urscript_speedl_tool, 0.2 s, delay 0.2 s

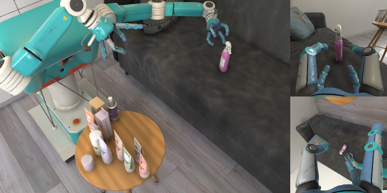R -105 585 766, 65 76 2, -3 1 100, 57, tips 0 -35 123, 92 0 112, 0 35 123, -96 0 109. L 343 859 1145, 16 22 -96, -68 -69 -27, 74, tips 0 44 123, 43 0 123, 0 -44 123, -43 0 123. Camera 1447, -4 75 66, 100 5 0

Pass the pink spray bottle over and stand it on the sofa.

halt
